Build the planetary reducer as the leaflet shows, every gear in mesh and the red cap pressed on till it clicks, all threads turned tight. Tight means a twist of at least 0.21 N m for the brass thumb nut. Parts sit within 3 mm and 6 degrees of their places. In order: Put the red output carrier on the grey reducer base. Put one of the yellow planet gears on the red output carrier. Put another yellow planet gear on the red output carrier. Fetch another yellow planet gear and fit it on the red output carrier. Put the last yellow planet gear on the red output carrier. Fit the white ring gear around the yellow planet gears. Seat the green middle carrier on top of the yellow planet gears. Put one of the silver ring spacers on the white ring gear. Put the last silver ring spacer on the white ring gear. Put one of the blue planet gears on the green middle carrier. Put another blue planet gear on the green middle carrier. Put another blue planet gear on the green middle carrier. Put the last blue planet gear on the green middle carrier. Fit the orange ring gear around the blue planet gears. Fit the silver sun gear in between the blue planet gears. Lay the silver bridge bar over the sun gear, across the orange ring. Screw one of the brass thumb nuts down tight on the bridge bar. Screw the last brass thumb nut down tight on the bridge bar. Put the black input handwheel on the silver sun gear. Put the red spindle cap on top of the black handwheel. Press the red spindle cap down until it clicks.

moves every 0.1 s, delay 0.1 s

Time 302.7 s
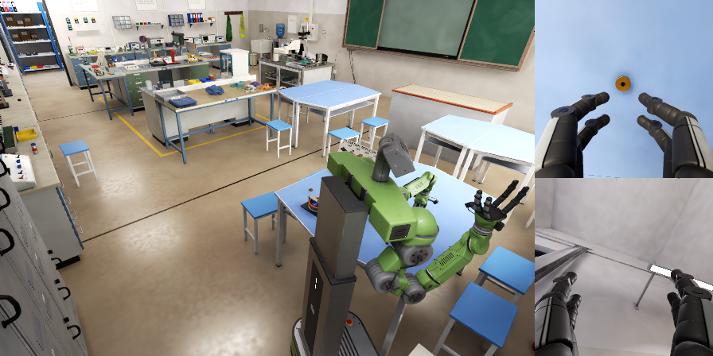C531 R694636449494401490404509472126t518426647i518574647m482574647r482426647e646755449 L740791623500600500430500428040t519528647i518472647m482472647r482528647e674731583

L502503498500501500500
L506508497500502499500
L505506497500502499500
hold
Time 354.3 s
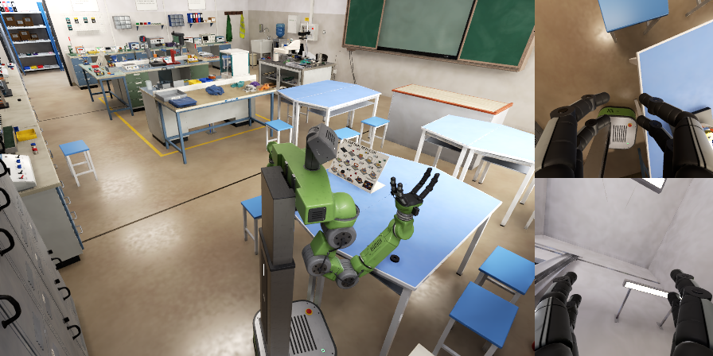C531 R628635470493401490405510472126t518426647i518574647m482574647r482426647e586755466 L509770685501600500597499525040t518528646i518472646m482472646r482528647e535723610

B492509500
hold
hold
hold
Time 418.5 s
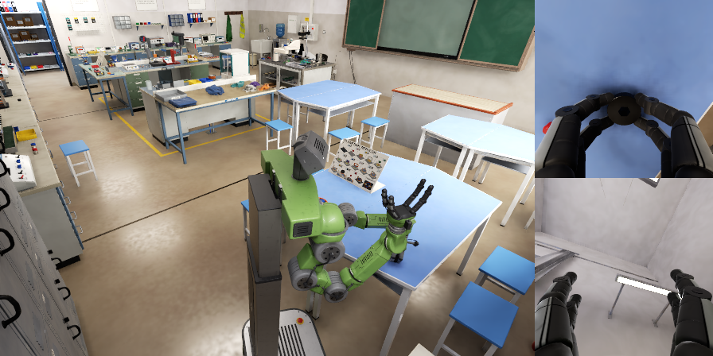C531 R616635450493401490404509472126t518426647i518574647m482574647r482426647e569754450 L677805540500600499469499405027t519522645i518479645m482479645r482522646e600733543

L494479506500498500500
L488475514500495500500
L479478526500491500500
L470482537500488501500
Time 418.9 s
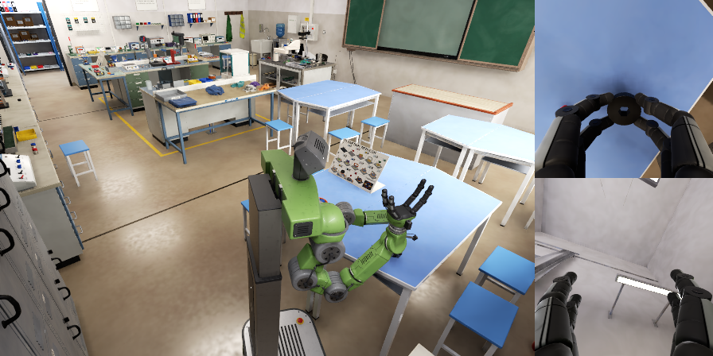C531 R616636450493401490404509472126t518426647i518574647m482574647r482426647e569754450 L674796544501600499473499404027t519522645i518479645m482479645r482522646e597732544

L465486543500487501500e472511517
L465488543500486501500e473510516
L464489543501484501500
L464489544501483502500
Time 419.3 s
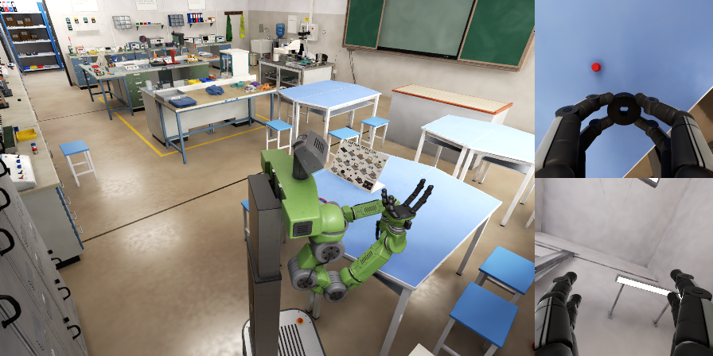C531 R616635451493401490404509472126t518426647i518574647m482574647r482426647e568754450 L660790561501600499493499400027t519522645i518479645m482479645r482522646e585737551

L464489544500482502500
L465488544500482501500
L465489544500481501500
L464489543500480501500
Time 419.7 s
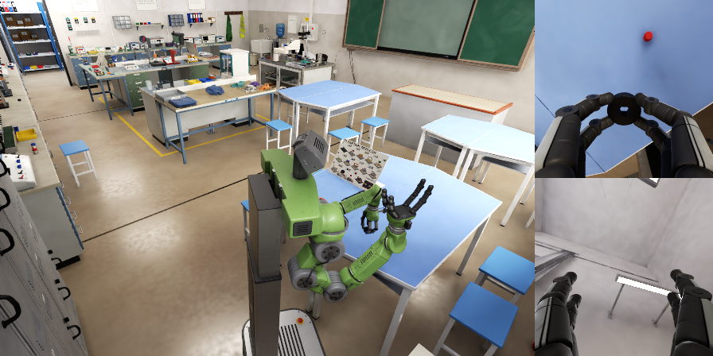C531 R616636451493401490404509472126t518426647i518574647m482574647r482426647e568754450 L646786580501600499518499402027t519522645i518479645m482479645r482522646e574738557

L464489543500480502500
L465488544501480502500
L465488544501480501500
L464489543500480501500
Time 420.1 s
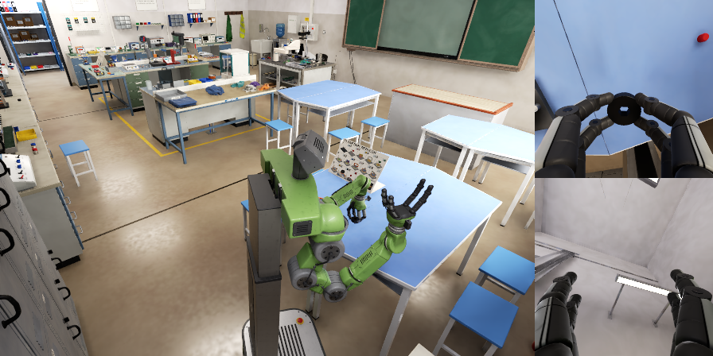C531 R616635451493401490404509472126t518426647i518574647m482574647r482426647e568754450 L631781598501600499546499411027t519522645i518479645m482479645r482522646e566737562

L464489543500480501500
L465488543500480501500
L465488544501481501500
L464488543501481501500
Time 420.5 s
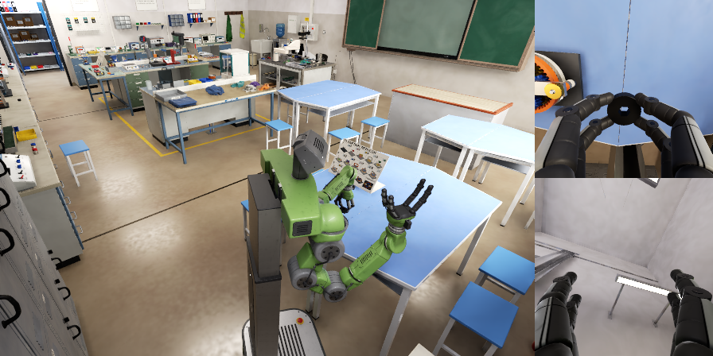C531 R616635451493401490404509472126t518426647i518574647m482574647r482426647e568754450 L616776616501600499569499428027t519522645i518479645m482479645r482522646e560735567

L464488542500482501500i501521492m501520493r501477491
L464489542500483501500
L465491543500484501500
L465496543500484501500
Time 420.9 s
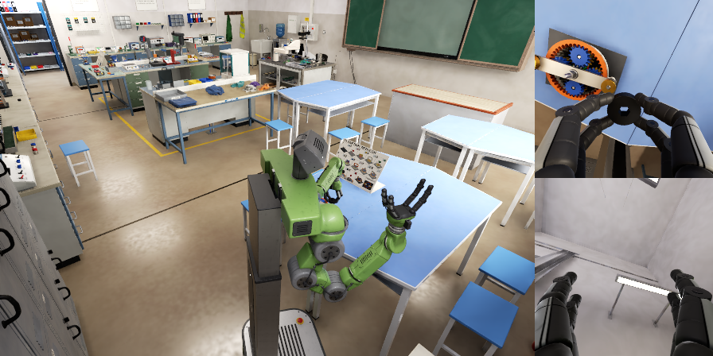C531 R616635451493401490404509472126t518426647i518574647m482574647r482426647e568754450 L601772634500600498586499448027t519522645i518479645m482479645r482522646e557731575

L467503543500486500500i501521492m501520492r501477491e494494525
L470511541500487500500i501521492m501520492r501477491e495499525
L478516530500490500500i501521492m501520492r501477491
L488517516501494500500i501521492m501520493r501477491
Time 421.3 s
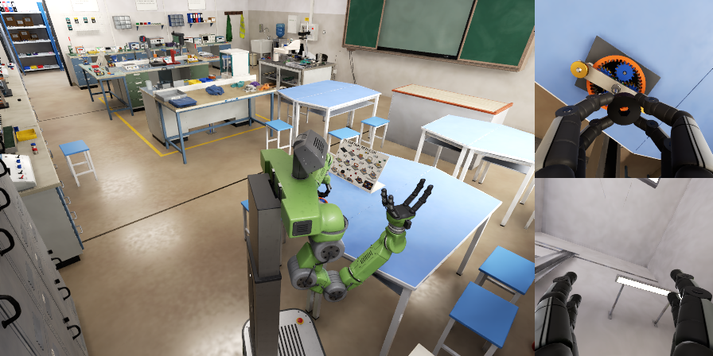C531 R616636451493401490404509472126t518426647i518574647m482574647r482426647e568754450 L588775652500600497594499467027t519521645i518479645m482479645r482522646e555729586

L496509505i501521492m501520493r501477491
L499503500501499500500i501521492m501520493r501477491
Li502521492m502520492r502477491
Lt499487495i502521492m502520492r502477491
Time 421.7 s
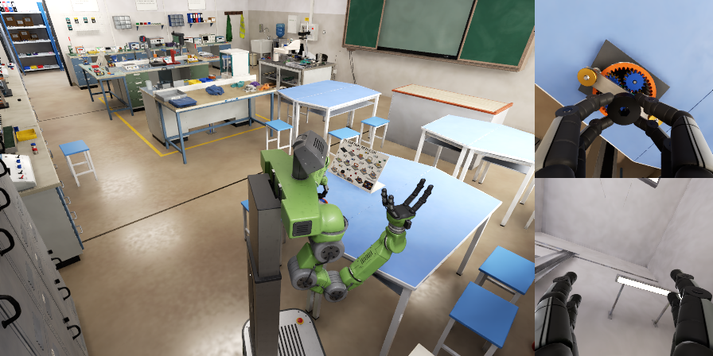C531 R616635451493401490404509472126t518426647i518574647m482574647r482426647e569754450 L587779655500600497596499470027t519521645i518479645m482479646r482522646e554732588

L499499499i502521492m502520492r502477491
Li502521492m502520492r502477490
L500499498500501500500i502521492m502520492r502477490
L500501497500502500500i502521492m502520492r502477491
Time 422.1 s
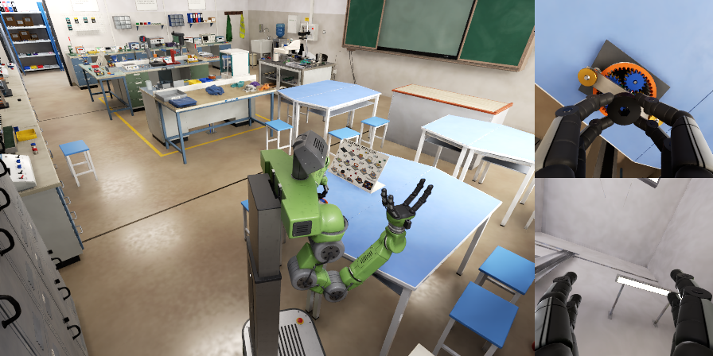C531 R616635451493401490404509472126t518426647i518574647m482574647r482426647e568754450 L587779655500600497595499470027t519521645i518479645m482479645r482522646e554732588

L500505497i502521492m502520492r502478491
L500510498i502521492m502520492r502478491
L500511499i502521492m502520492r502478491
L500509499i502521492m502520492r502478491
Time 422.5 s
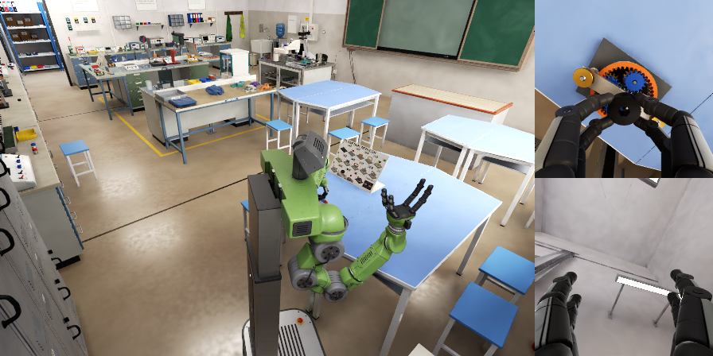C531 R616635451493401490404509472126t518426647i518574647m482574647r482426647e569754450 L587782654500600497595499469027t519521645i518479645m482479645r482522645e554733588

L500504499501499500500i502521492m502520492r502478491
L499502500501496500500i502521492m502520492r502478491
L499499500500495500500i502521492m502520492r502478491
L498499500i502521492m502520492r502478491
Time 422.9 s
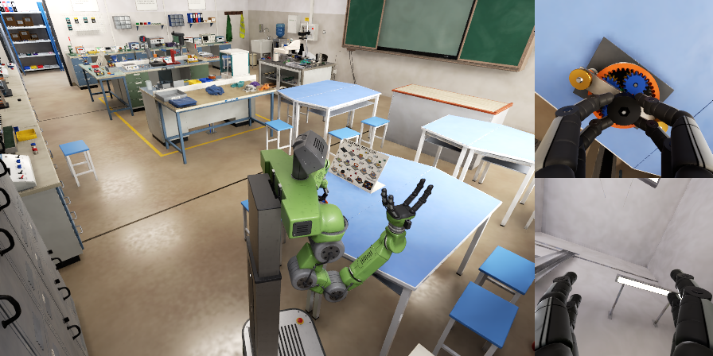C531 R616635451493401490404509472126t518426647i518574647m482574647r482426647e569754450 L587784655500600498596499472027t519521645i518479645m482479645r482522645e554735587

L498500499500502500500i502521492m502520493r502478491
L498499498501508500500i502521492m502520493r502478491
L499499497501510500500i502521492m502520492r502478491
L500499497i502521492m502520492r502478492
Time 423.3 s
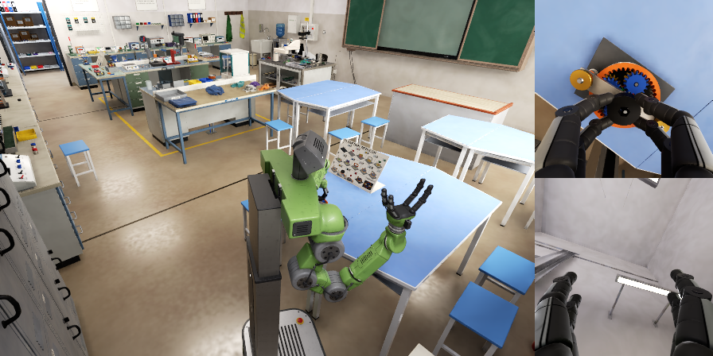C531 R616635451493401490404509472126t518426647i518574647m482574647r482426647e568754450 L586784654500600498594499467027t519521645i518479645m482479645r482522645e554735587

L501499498500499500500i502521492m502520492r502478492
L502500499499492500500i502521492m502521492r502478491
L501500501500491500500i502521492m502521492r502478491
L500499502500494500500i502521492m502521492r502478491
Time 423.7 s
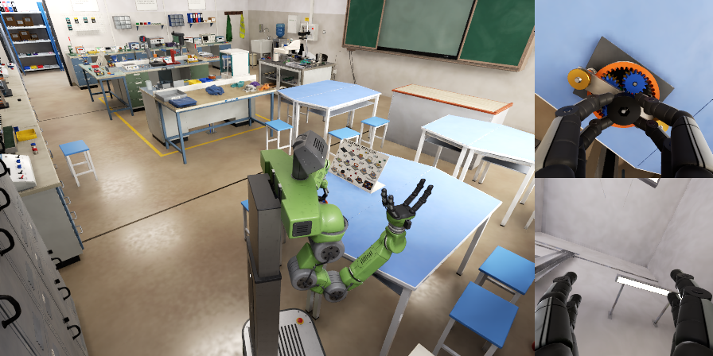C531 R616635451493401490404509472126t518426647i518574647m482574647r482426647e569754450 L587784654500600497596499470027t519521645i518479645m482479645r482522645e554735587

L499498500500500500500i502521492m502521492r502478491
L498499499500504500500i502521492m502521492r502478491
L498500499501505500500i502521492m502521492r502478491
L499502499i503521492m503521492r502478491
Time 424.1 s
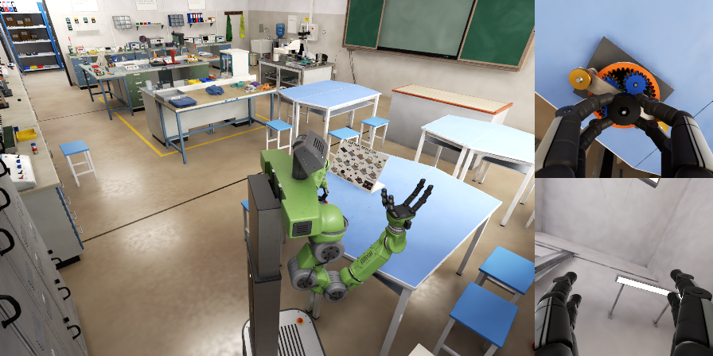C531 R616635451493401490404509472126t518426647i518574647m482574647r482426647e569754450 L587784654500600497595500470027t519521645i518479645m482479645r482522645e554735588

Li503521492m503521492r503478491
Li503521492m503521492r503478491
Li503521492m503521492r503478491
Li503521492m503521492r503478491
Li503521492m503521492r503478491
Li503521492m503521492r503478491
Li503521492m503521492r503478491
L499499498i503521492m503521492r503478491
Li503521492m503521492r503478491
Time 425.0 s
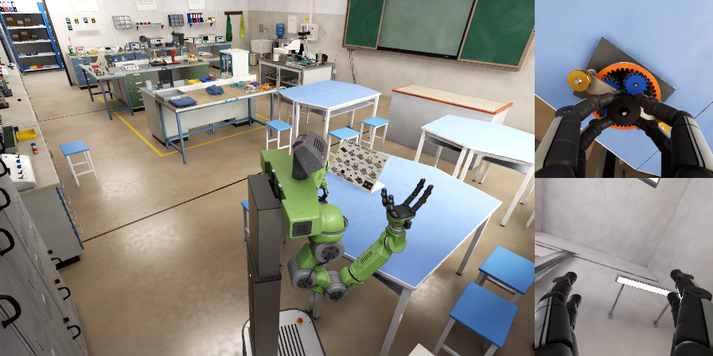C531 R616635451493401490404509472126t518426647i518574647m482574647r482426647e569754450 L587785654500600498595500468027t519521645i518479645m482479645r482522645e554735587

L500498498i503521492m503521492r503478492
L500498498i503521492m503521492r503478492
Li503521492m503521492r503478491
Li503521492m503521492r503478491
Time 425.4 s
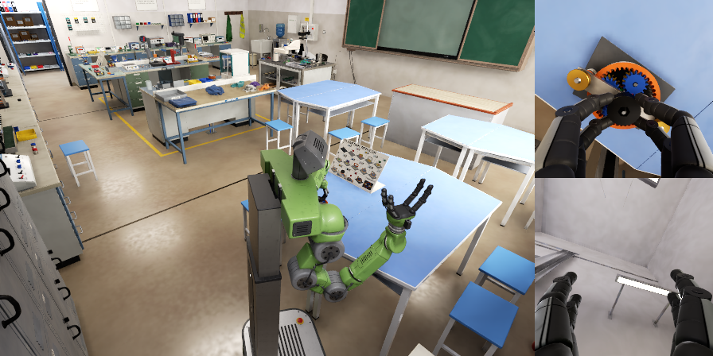C531 R616635451493401490404509472126t518426647i518574647m482574647r482426647e569754450 L587785654500600498595500468027t519521645i518479645m482479645r482522646e554735587

Li503521492m503521492r503478491
Li503521492m503521492r503478491
L499501499500501500500i503521492m503521492r503478491
L499503499500503500500i503521492m503521492r503478491
L499503499500503500500i503521492m503521492r503478491
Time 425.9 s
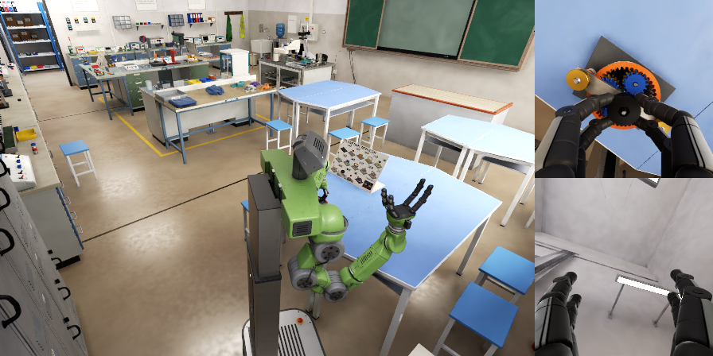C531 R616635451493401490404509472126t518426647i518574647m482574647r482426647e569754450 L587785654499600498595500467027t519522645i518479645m482479645r482522646e554736587

L499503499500503500500i503521492m503521492r503478491
Li503521492m503521492r503478491
L500500499i503521492m503521492r503478491
Li503521492m503521492r503478491
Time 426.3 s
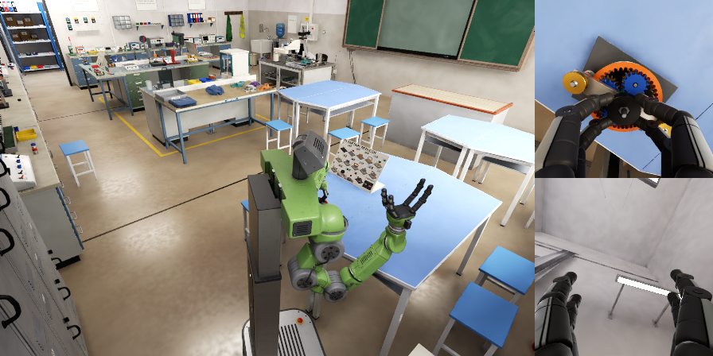C531 R616635451493401490404509472126t518426647i518574647m482574647r482426647e568754450 L587787654499600498593500464027t519522645i518479645m482479645r482522646e554736587

Li503521492m503521492r503478491
L499499499t499490497i502516494m502516494r502483494
Lt500497499i501506498m501506498r501494498
Lt500501500i500499500m500499500r500501500
Lt500501500i500499500m500499500r500501500
Lt500501500i500499500m500499500r500501500
Lt500502500i500498500m500498500r500502500
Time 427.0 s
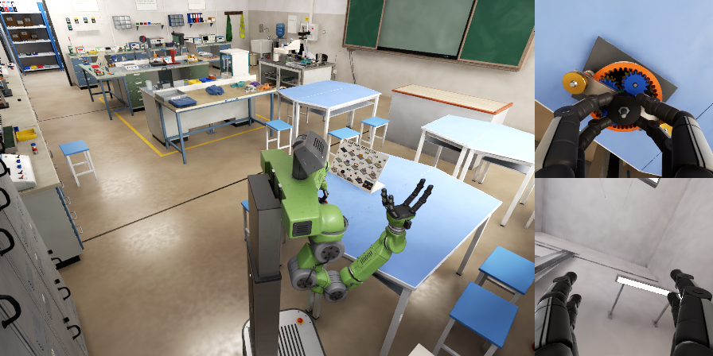C531 R616635451493401490404509472126t518426647i518574647m482574647r482426647e568754450 L587787654499600498593500464031t519523646i518477646m482477646r482524646e554736587

Lt500505500i500495500m500495500r500505500
Lt500507500i500493500m500493500r500506500
Lt500505501i500494501m500494501
Li500497501m500497501r500502501
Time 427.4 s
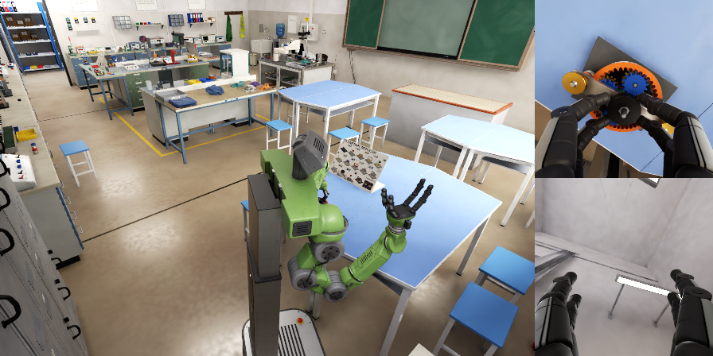C531 R616635451493401490404509472126t518426647i518574647m482574647r482426647e569754450 L587787654499600498593500464040t519528646i518472646m482472646r482528646e554736587

hold
hold
L499493499t499495500i500505500m500505500r500495500
L499487499
L499480499t500495500i500505500m500505500r500495500
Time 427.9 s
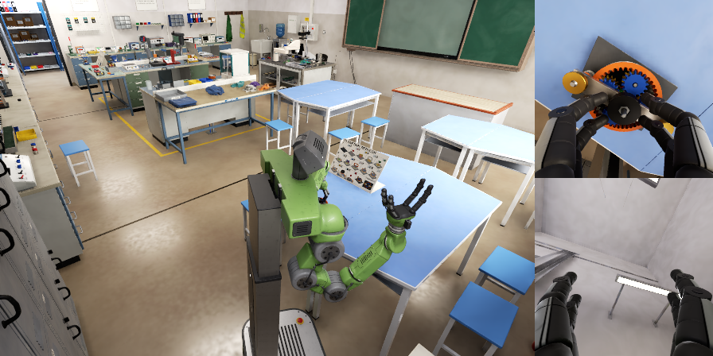C531 R616635451493401490404509472126t518426647i518574647m482574647r482426647e569754450 L587786654499600498593500464044t519530647i518470647m482470647r482529647e554736587

L501476498500501500500t500495500i500505500m500505500r500495500
L506474493500502500500t500499500i500502500m500502500r500498500
L513476486500504500500t500494499i500508498m500509498r500491498
L524482476500507500500t500498500i500502500m500502500r500498500e507487487
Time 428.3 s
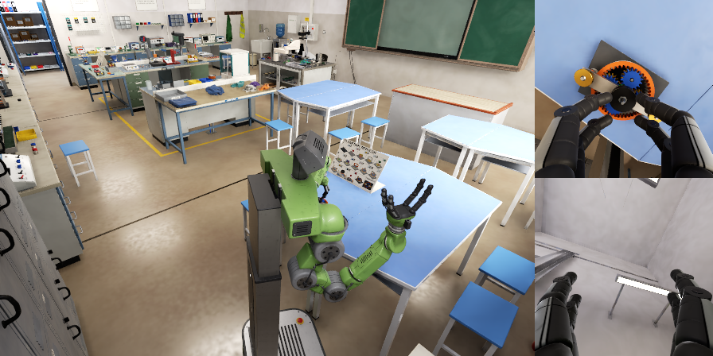C531 R616635451493401490404509472126t518426647i518574647m482574647r482426647e568754450 L588777653499600498593500463031t518524647i518476647m482476647r482524647e555731587

Re500499500 L534489467501509500500t500495498i500506498m500506498r500494498e510491482
L540494463501511499500t500501500i500499501m500498501r500502501
L540497462500512499500
L540496463500512499500t500502501
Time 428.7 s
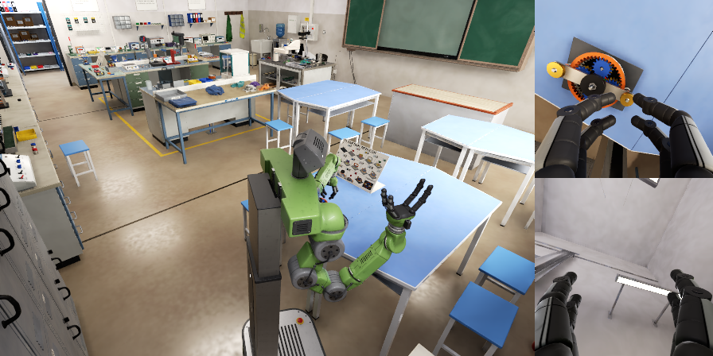C531 R616636451493401490404509472126t518426647i518574647m482574647r482426647e568754450 L601772641500600499588500452023t518520645i518481645m482481646r482519646e558728580

L540496462500512499500m500499500
L539496462500513499500
L538496462500514500500
L538497461500514500500
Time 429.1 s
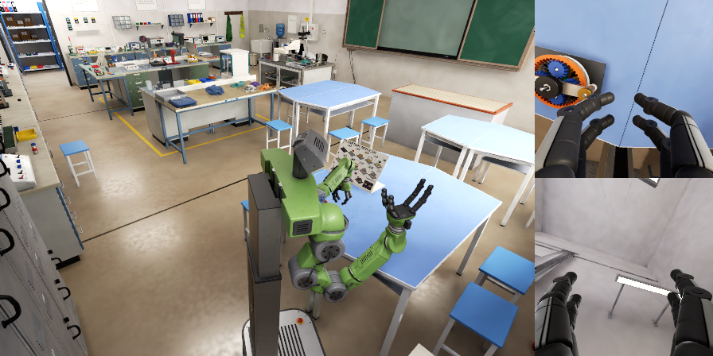C531 R616635451493401490404509472126t518426647i518574647m482574647r482426647e568754450 L618770625500600500577500437027t518522646i518479647m482478646r482521647e564727574

L539498461500514499500
L537503461500514499500
L536508462500514499500
L535515462499514499500
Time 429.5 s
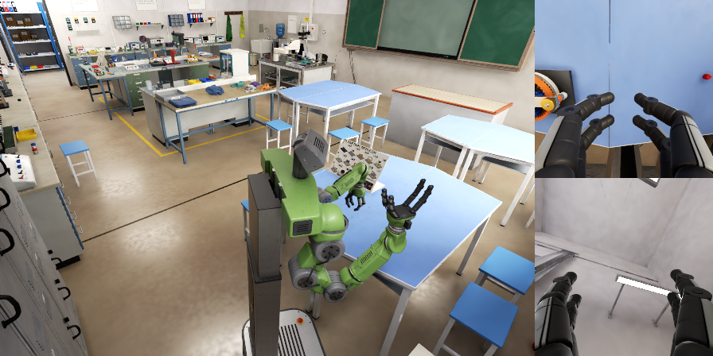C531 R616635451493401490404509472126t518426647i518574647m482574647r482426647e568754450 L635770609500600501562501422027t518522646i518479647m482478646r482521647e572727569

L534518463499513499500
L534521463500513499500
L534521464500512499500
L534521464500512499500
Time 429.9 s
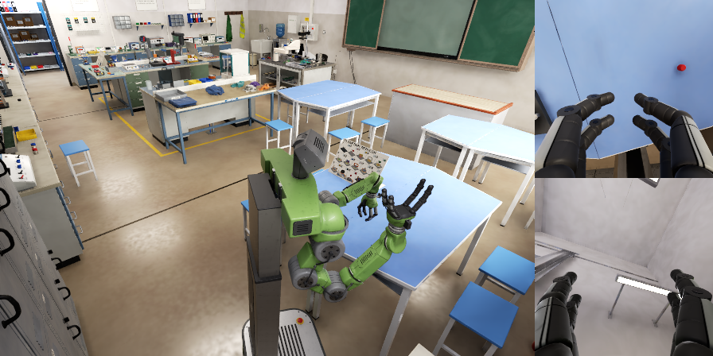C531 R616635451493401490404509472126t518426647i518574647m482574647r482426647e568754450 L650778594499600500546500411027t518522646i518479647m482478646r482521647e580729564

L533521464500511499500
L533521463500509498500
L532520465500508498500
L526516472500506498500
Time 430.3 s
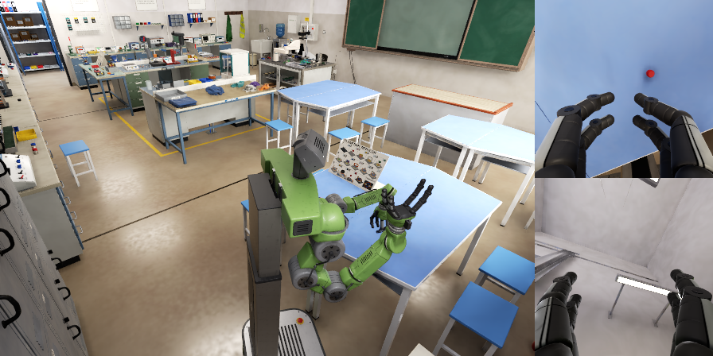C531 R616635451494401490404509472126t518426647i518574647m482574647r482426647e568754450 L665787578499600500531501405027t518522646i518479647m482478646r482521647e590731559

L518511481500504499500
L508505490
L502501497
hold
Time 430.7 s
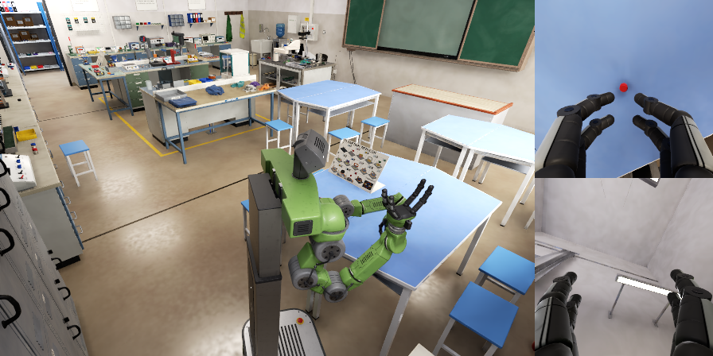C531 R616636450494401490404509472126t518426647i518574647m482574647r482426647e568754450 L673793569499600501525501403027t518522646i518479647m482478646r482521647e597730556

hold
hold
hold
L499500501
L499500502
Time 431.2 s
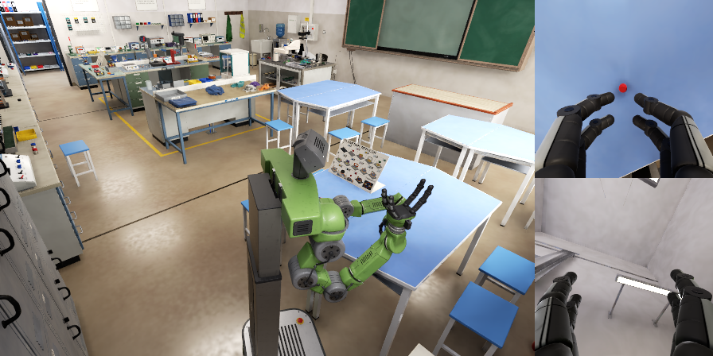C531 R616635450493401490404509472126t518426647i518574647m482574647r482426647e568754450 L673793569500600500525500403027t518522646i518479647m482478646r482521647e597730556

hold
hold
hold
L497513500
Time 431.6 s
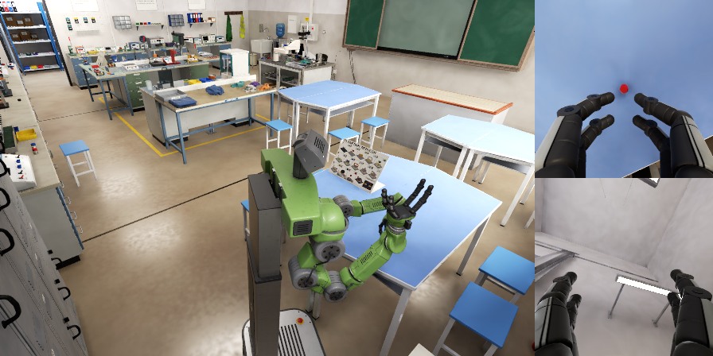C531 R616635450493401490404509472126t518426647i518574647m482574647r482426647e568754450 L673793570500600500525500403027t518522646i518479647m482478646r482521647e597730556

L496526500499500499500
L496525500
L499514500
L499509500
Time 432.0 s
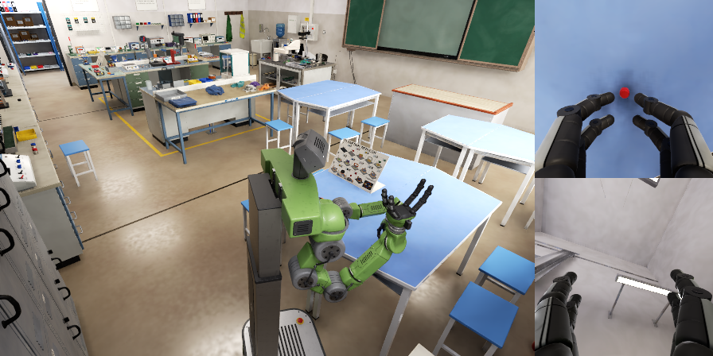C531 R616635451493401490404509472126t518426647i518574647m482574647r482426647e568754450 L673801570500600499525499403027t518522646i518479647m482478646r482521647e596734556

L499508500
L499506500
L499504500
hold
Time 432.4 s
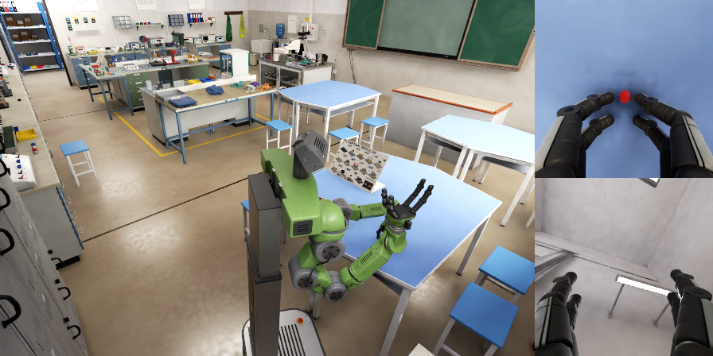C531 R616635450493401490404509472126t518426647i518574647m482574647r482426647e568754450 L673805570501600499525499403027t518522646i518479647m482478646r482521647e596735556

hold
Lt500498500i500503500m500502500r500497500
Lt500492500i500508500m500508500r500491500
Lt500499500i500502500m500502500r500498500
Lt500495499i500507498m500507498r500492498
Lt500492497i500512495m500512496r500487495
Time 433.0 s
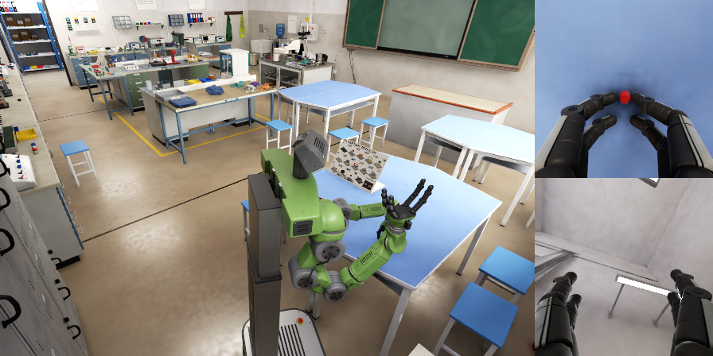C531 R616635450493401490404509472126t518426647i518574647m482574647r482426647e568754450 L673805570501600499525499403017t518517646i518484647m482483646r482516647e596735556

Lt500490497i500514495m500513496r500486495
Li500511496
Lt500492497m500505498
Li500511496r500496499
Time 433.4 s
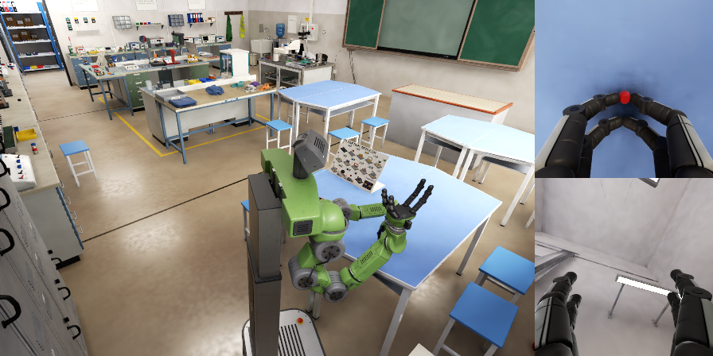C531 R616635450493401490404509472126t518426647i518574647m482574647r482426647e568754450 L673805570501600499525499403011t518515646i518487645m482493643r482506643e596736556

hold
hold
L499494499
L499488500
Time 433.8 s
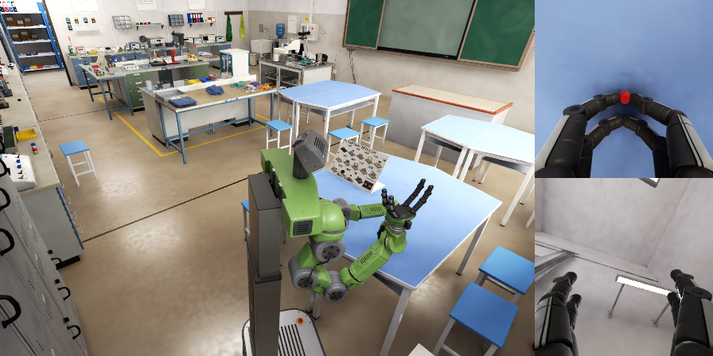C531 R616635450493401490404509472126t518426647i518574647m482574647r482426647e568754450 L673805570501600499525499403011t518514646i518487645m482493643r482506643e596736556

L497480501500499500500
L493476505500497500500
L483475513500495500500
L472478523500493501500
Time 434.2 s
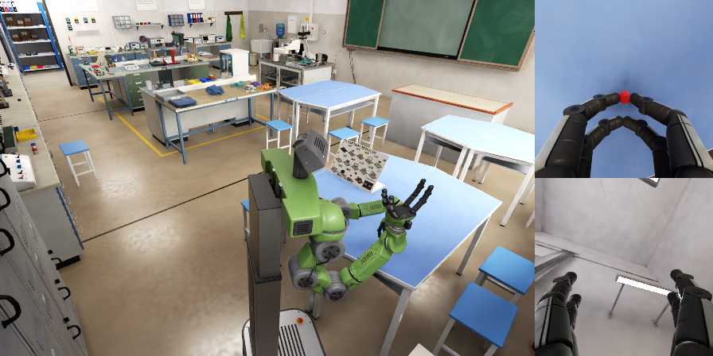C531 R616636450493401490404509472126t518426647i518574647m482574647r482426647e568754450 L672798570501600499527499404011t518514646i518487645m482493643r482506643e595734557

L463483530500492501500
L460486533500491501500
L459487533500490501500
L460487533500489501500
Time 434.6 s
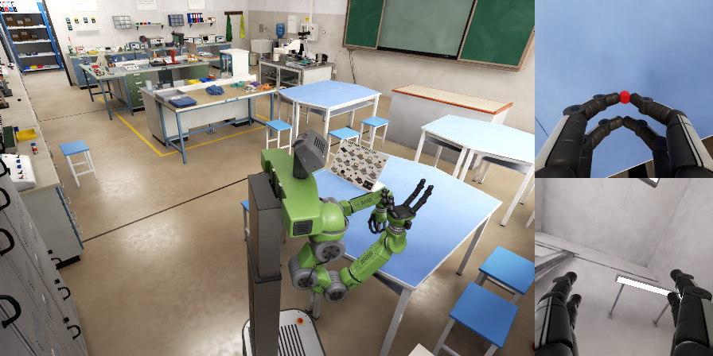C531 R616635451493401490404509472126t518426647i518574647m482574647r482426647e568754450 L658790582502600500537499407011t518514646i518487645m482493643r482506643e583736560

L460487533500488501500
L460487533500487502500
L459487533500487502500
L459487533500487501500
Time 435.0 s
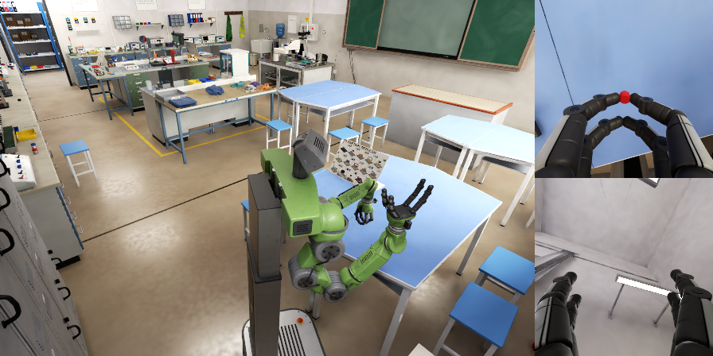C531 R616635451493401490404509472126t518426647i518574647m482574647r482426647e568754450 L642785595502600500552499415011t518514646i518487645m482493643r482506643e572737563

L459487533500487501500
L460487533500486501500
L460487533500486502500
L459487533500486502500
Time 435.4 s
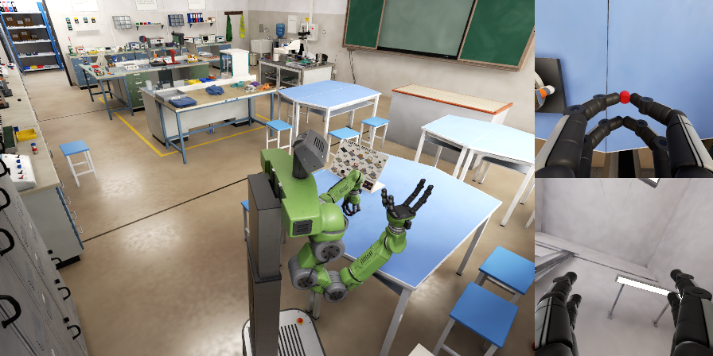C531 R616635451493401490404509472126t518426647i518574647m482574647r482426647e568754450 L625779609502600499568498427011t518514646i518487645m482493643r482506643e563735566

L459487533500487501500
L460487533500487501500e488498510
L460487533500487501500e490498512
L460488533500488501500
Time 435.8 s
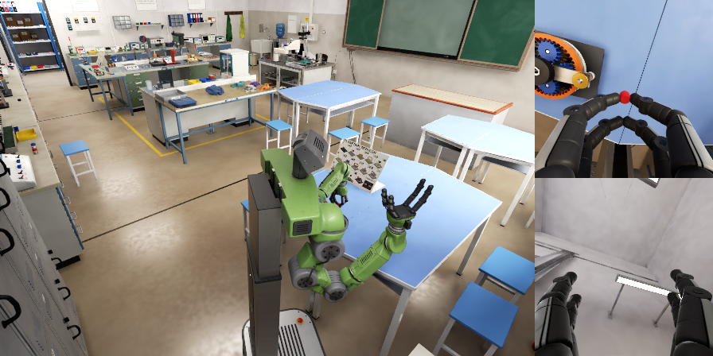C531 R616635451493401490404509472126t518426647i518574647m482574647r482426647e569754450 L608774623501600499581499441011t518514646i518487645m482493643r482506643e557733569

L462491536500489500500
L465498538500490500500
L469508539501490501500
L474516538501491501500
